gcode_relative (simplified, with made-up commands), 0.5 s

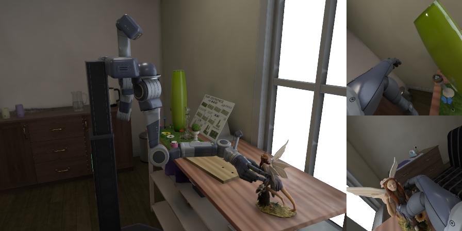R 456 -582 152, 65 -68 -34, -68 -72 15, 32, tips 15 23 124, 23 69 125, 6 71 125, -10 40 62, -21 39 56. L 343 560 372, 38 29 -88, -69 -54 -48, 96, tips 15 28 113, 21 -122 114, 4 -123 115, -13 -122 112, -29 -119 90. Base. Camera -208 -1290 638, 35 90 -25, 93 -36 -2

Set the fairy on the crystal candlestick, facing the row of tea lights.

T1 G91 G1 X0.1 Y-0.3 Z4.7 A0.0 B0.0 C0.0 S17.2
T1 M100 (thumb) -0.7 -11.4 6.9
T1 M100 (index) 0.6 6.8 2.4
T1 M100 (middle) 0.6 6.4 3.3
T1 M100 (ring) 0.1 0.3 -2.8
T1 M100 (little) -1.0 1.2 -3.6
T2 G91 G1 X0.0 Y-0.3 Z0.2
